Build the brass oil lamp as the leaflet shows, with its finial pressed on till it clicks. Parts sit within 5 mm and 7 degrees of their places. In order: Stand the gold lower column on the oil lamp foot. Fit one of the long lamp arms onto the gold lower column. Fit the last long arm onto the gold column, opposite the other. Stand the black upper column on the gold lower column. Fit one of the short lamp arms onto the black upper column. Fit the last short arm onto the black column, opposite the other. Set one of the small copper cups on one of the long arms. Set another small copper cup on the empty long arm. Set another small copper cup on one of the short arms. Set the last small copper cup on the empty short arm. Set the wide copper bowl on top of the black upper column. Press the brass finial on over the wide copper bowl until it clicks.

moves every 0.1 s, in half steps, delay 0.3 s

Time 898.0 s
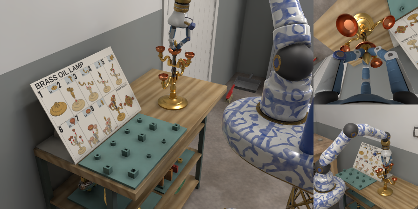C529 R520609568490599502401490501008t500490643i511507645m490507645e589520522

R500510500
R502512501
R502514501
R500516500t501533474i456475445e503508510
R500518500
R500520500t500536468i457474446m543475445
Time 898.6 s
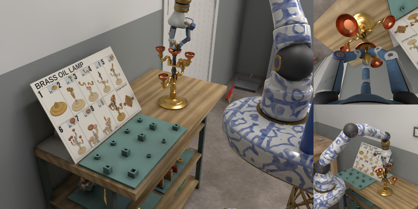C529 R520609568489599502401489501007t500490643i511508644m490507645e589520522

R500522500
R500524500
R499500502
hold
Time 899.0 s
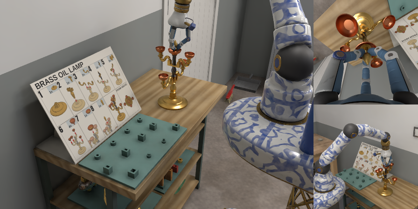C529 R519609568489599503401489501007t500491643i511507644m490507645e590520523

hold
hold
hold
hold
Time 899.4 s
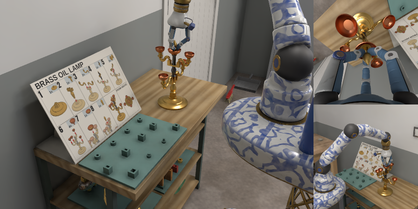C529 R519609568490599502401490501007t500491643i511507644m490507645e589520523

R503498500
hold
R500496500
hold
hold
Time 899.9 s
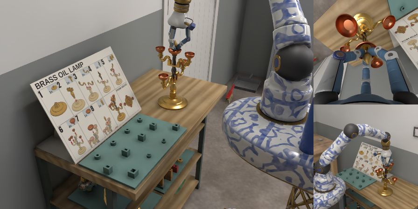C529 R520609568490599502401490501007t500490643i511507644m490507645e590520523

hold
R500498500
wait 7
Rt500527480i464479466m535479465
R501496498500502500500t500509495i487493493m513492493
Rt500499500i500500501m500500501
R501496498i500501500m500501500
R502496501t500499499i500501499m499501499
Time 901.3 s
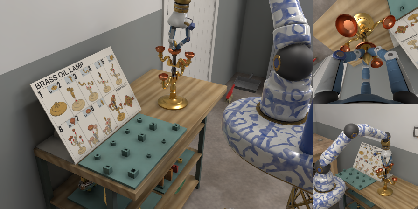C529 R519609568490599502401490502008t500490643i511507645m490507645e589520523

R502494501t500499499i501501499m499501499
R501484498t500494500i505502499m494503499
R502470497t500484502i512506500m487507500
R506456499t500475502i518510500m480510499
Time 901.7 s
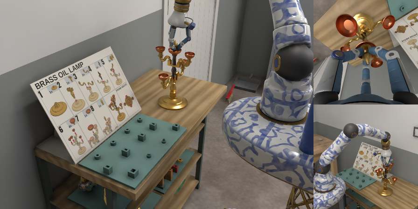C529 R520609568490599502401490502015t500487644i514509646m487509646e590520523

R506452499502500501500t500477502i518510501m481510500
R502462497506498505500t500483501i515509501m485508501
R499472492516498509500
R493478482523498512500
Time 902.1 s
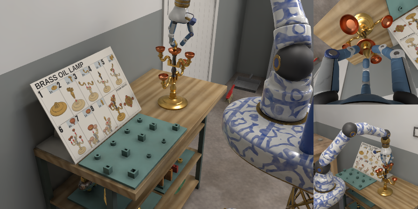C529 R520602568490599502401490502050t500466646i528516646m472517646e591517519

R487480473528498516500t500499500i502501500
R482484464529496519500
R478488456526494519500
R469490447518492513500
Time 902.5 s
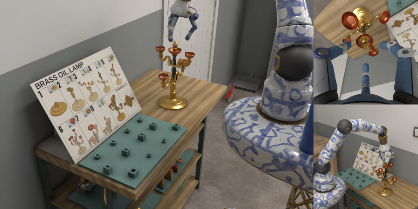C529 R519596565482597515402482499074t500455646i539523647m461523647e594510508

R463488438507490508500
R455486430498486503500
R451484424493484500500
R455492430492486497500
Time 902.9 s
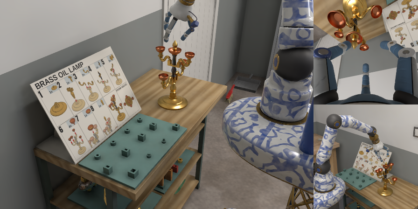C529 R513593556470591529405472491075t500454646i539523647m461523647e594504494

R464500444494490498500
R478510466498494499500
R491514486500496500500
R496510495
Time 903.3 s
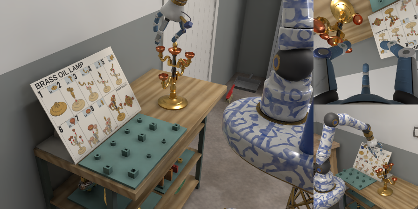C529 R504591540468592523406472482075t500455646i539523647m461523647e592504492

hold
hold
hold
hold
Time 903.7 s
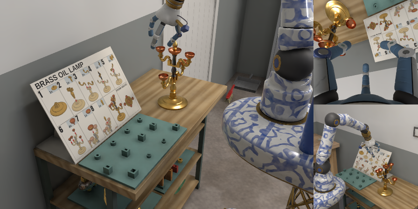C529 R502593537467592522406472480075t500454646i539523647m461523647e591504492

hold
R502500501
Re504502508
hold
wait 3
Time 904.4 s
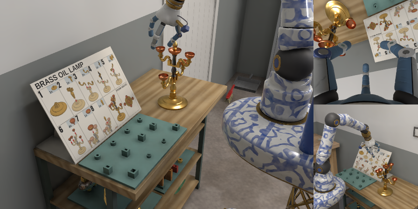C529 R502593537468592522406472480075t500454646i539523647m461523647e592505493

hold
hold
hold
hold
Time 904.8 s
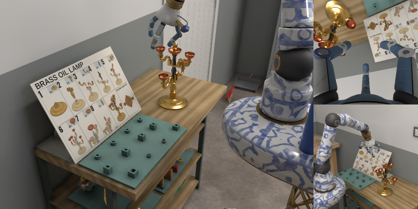C529 R502593537467592522406472480075t500454646i539523647m461523647e592505493

hold
hold
hold
hold
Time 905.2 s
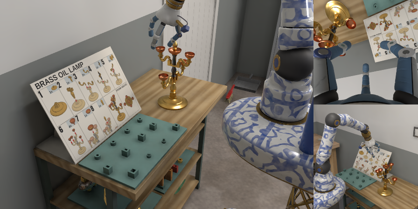C529 R502593537467592522406472480075t500454646i539523647m461523647e592505493

done
